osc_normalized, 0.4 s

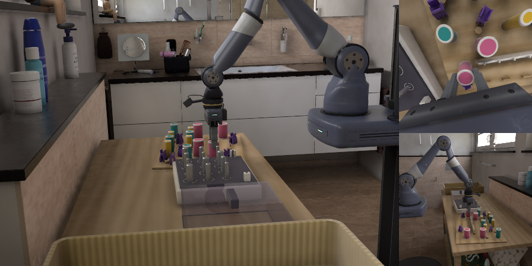R 506 -22 850, 0 0 -100, -1 -100 0, 37. Base. Camera 703 1532 1256, -9 -97 -23, -99 10 -3

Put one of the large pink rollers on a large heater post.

[0.055, 0.156, 0.444, 0.000, 0.000, 0.000, 0.44, 0.000, 0.000, 0.000]
